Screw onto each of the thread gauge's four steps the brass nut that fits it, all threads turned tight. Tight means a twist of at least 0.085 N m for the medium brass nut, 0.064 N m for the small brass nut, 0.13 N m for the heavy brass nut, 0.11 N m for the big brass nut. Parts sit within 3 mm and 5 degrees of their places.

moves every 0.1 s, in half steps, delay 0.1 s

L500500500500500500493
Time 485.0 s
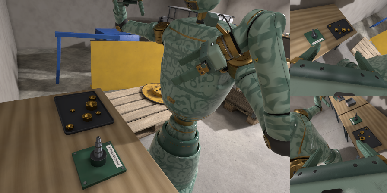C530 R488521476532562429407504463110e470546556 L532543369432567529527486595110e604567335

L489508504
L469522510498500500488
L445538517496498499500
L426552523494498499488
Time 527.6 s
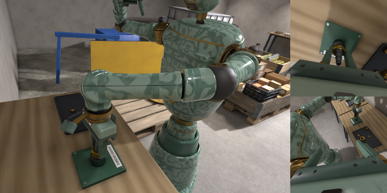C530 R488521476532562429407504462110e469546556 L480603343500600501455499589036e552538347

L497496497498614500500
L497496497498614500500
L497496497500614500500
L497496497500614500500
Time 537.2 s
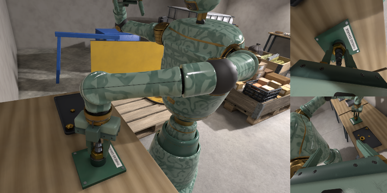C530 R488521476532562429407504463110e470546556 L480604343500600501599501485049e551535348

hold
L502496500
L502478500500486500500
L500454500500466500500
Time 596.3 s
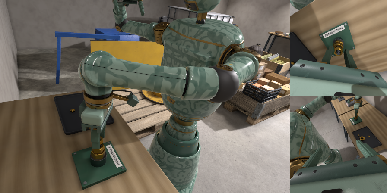C530 R488521476532562429407504463110e470546556 L480592342500600500491500400035e553539347

L497498497500548500500
L497498497500576500500
L497498497500600500492
L497498497500612500500
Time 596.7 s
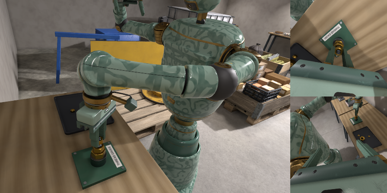C530 R488521476532562429407504462110e470546556 L480592343500600501450501413024e552538347

L497498497500616500500
L497498497500616500500
L498496498500614500500
L498496498500614500500
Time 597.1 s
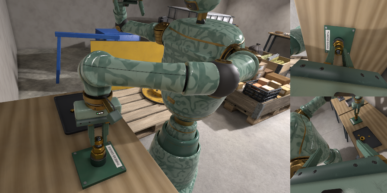C530 R488521476532562428407504462110e470546556 L480592343500600500402500478023e552536347

L497496497500618498500
L497496497500618498500
L497496497500616500500
L497496497500616500500
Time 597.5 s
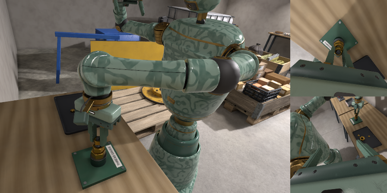C530 R488521476532562428407504463110e470546556 L480592343500600501419500558023e552534348

L497496497500616500500
L497496497500618500500
L497496497498616500500
L497496497498616498500
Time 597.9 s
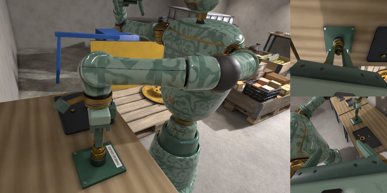C530 R488521476532562429407504462110e470546556 L480592343500600501488499599023e552532348

L497496497500616498500
L497496497500618500500
L497496495500616500500
L497496495500616500500
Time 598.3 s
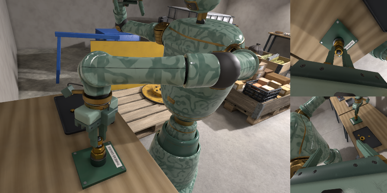C530 R488521476532562429407504462110e470546556 L480593343501600500558499581023e552531349

L497496495500616500500
L497496495500616498500
L497494495500616498500
L497494495498618500500
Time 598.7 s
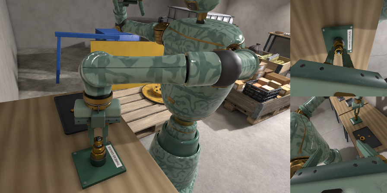C530 R488521476532562428407504463110e470546556 L480593343500600500600500502024e552530349

L497494495498610500500
L497494495498570500500
L497494495498526500500
L497494495498506500500
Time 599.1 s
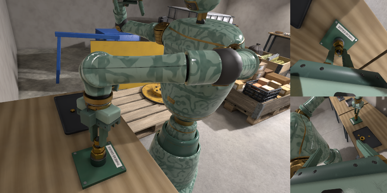C530 R488521476532562428407504463110e470546556 L480593343500600500583500445023e552529349

hold
hold
L500500500500500500500
hold
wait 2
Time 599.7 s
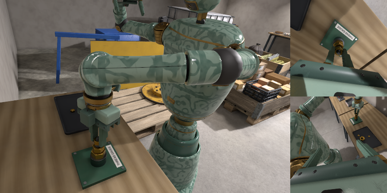C530 R488521476532562429407504463110e470546556 L480593343500600500582500443023e552529349

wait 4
L500498500500498500513
L498496498498488500500
L497496497498472500500
L498496498500438502500
L500498500500406502500
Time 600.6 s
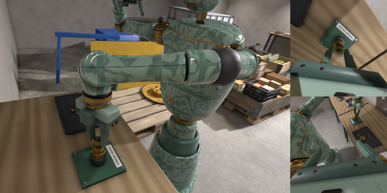C530 R488521476532562429407504463110e470546556 L480592342500600500590500456036e552529349

L502500500500390502500
L500500500500386502500
L500498500500384502500
L502498500500386502500
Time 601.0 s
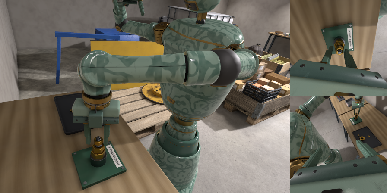C530 R488521476532562429407504463110e470546556 L480592342500600500594500534036e551530349

L502498500500386502500
L502500500500388502500
L502500500500388502500
L502500500500386502500
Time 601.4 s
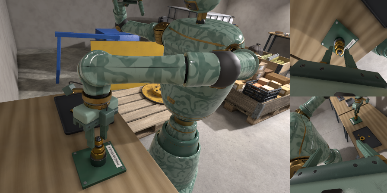C530 R488521476532562429407504463110e470546556 L480592342500600500539500592036e552531349

L500498500500384502500
L500500500500384500500
L500498502500386500500
L502498502500386502500
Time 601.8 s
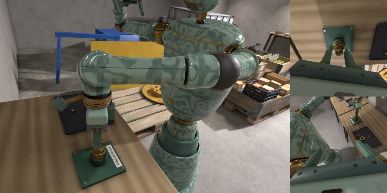C530 R488521476532562429407504463110e470546556 L480592342501600500457500590036e551532349

L502500500500386502500
L502500500500386502500
L502500500500386502500
L500498500498388500500
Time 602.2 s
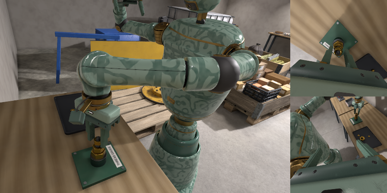C530 R488521475532562429407504463110e470546556 L480592342500600501404500528036e552534348

L500498500500384500500
L500500502500384502500
L502500502500384502500
L502500500500386502500
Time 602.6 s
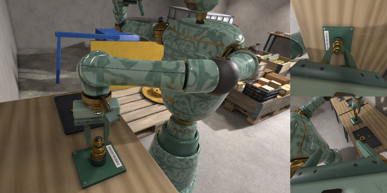C530 R488521476532562429407504463110e470546556 L480592342500600500415500448036e552536347

L502498500500388500500
L502500500500392500500
L502498500500420500500
L502498502500454500481
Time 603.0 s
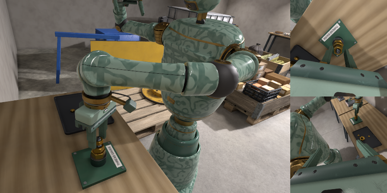C530 R488521476532562429407504463110e470546556 L480592342500600500477500403036e552537347

hold
L500498500498500502500
L500498498500524500500
L500498498500548500500
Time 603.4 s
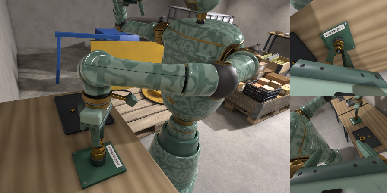C530 R488521476532562429407504462110e470546556 L480592343500600500487500401024e552537347

L500498498500576500492
L500498498500600500500
L500498498500614500500
L500498498500616500500
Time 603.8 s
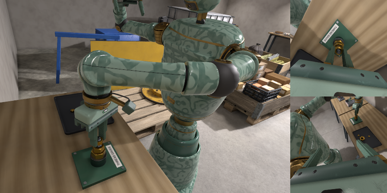C530 R488521476532562428407504463110e470546556 L480592343500600501434500425024e552536347

L498498498500616500500
L498498498500616498500
L499498496498616498500
L499496496498616500500
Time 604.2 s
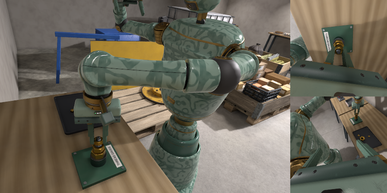C530 R488521476532562429407504462110e470546556 L480592343500600501400500499024e552534348

L499496496500616500500
L499496496498618500500
L497496497498616500500
L497496497500618500500
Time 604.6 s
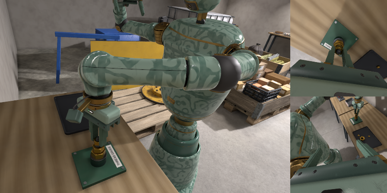C530 R488521476532562429407504463110e470546556 L480592343500600501425500566023e552532348

L497496497500616500500
L497496497498616500500
L497496497498616500500
L497496497500616498500
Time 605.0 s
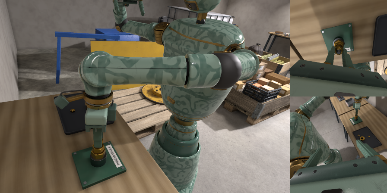C530 R488521476532562429407504462110e470546556 L480592343500600500509499600023e552531348

L497496497500618498500
L497496497500616500500
L496496499500616500500
L496496499500616500500
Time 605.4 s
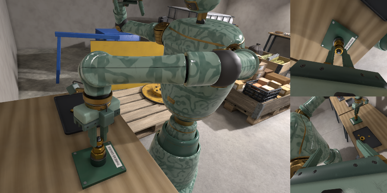C530 R488521476532562429407504462110e470546556 L480593343501600500573499568023e552530349

L496496499500618500500
L496496499500618498500
L498496500500618498500
L498496500500608498500
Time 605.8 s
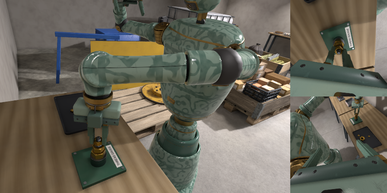C530 R488521476532562429407504463110e470546556 L480593343500600500598500481024e552529349

L498494500498572500500
L498494500498528500500
hold
hold
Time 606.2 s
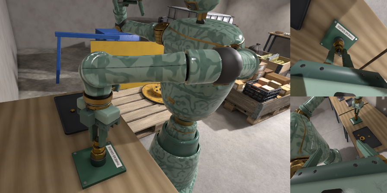C530 R488521475532562429407504463110e470546556 L480593343500600500582500443023e552528349

L500498500500500500500
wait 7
L500498500500498500513
L500496500498488500500
L498496500498472500500
